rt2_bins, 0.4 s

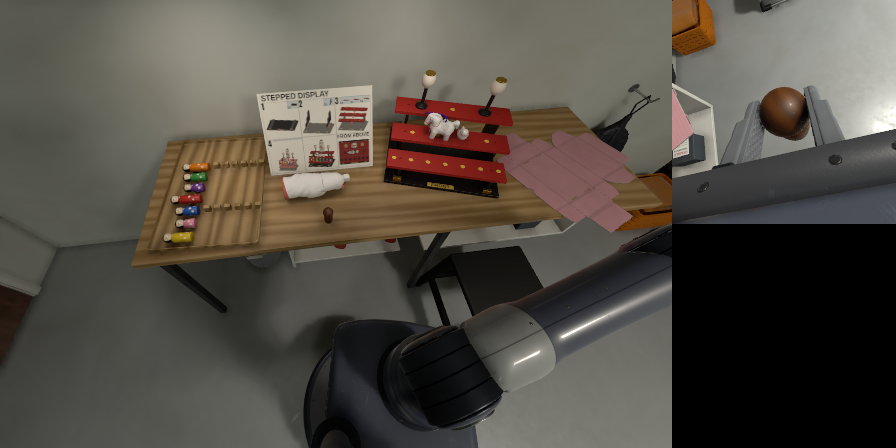R 402 -737 144, 15 -75 -64, -98 -20 0, 38. Base. Head 6 57. Camera 10 159 825, 54 6 -84, 10 -99 0

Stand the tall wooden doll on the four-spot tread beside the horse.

0 128 128 128 128 128 128 253 188 210 118 128 128
